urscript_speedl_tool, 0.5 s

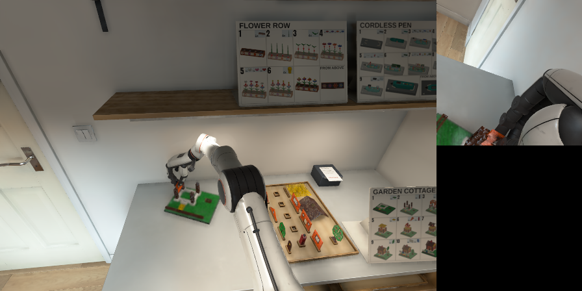R -204 718 762, -7 100 2, -94 -7 33, 0, tips 21 57 176, 33 75 178, 10 76 178, -14 61 79, -31 59 72. Base. Camera 823, 0 54 84, 100 0 0

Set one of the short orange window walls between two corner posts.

speedl(in_tool([0.000, -0.002, 0.023, 0.00, 0.00, 0.00]), a=5)
rq_move(254)
set_thumb([0.000, 0.000, 0.000])
set_index([0.000, 0.000, 0.000])
set_middle([0.000, 0.000, 0.000])
set_ring([0.000, 0.000, 0.000])
set_little([0.000, 0.000, 0.000])
set_base([0.000, 0.000, 0.000])
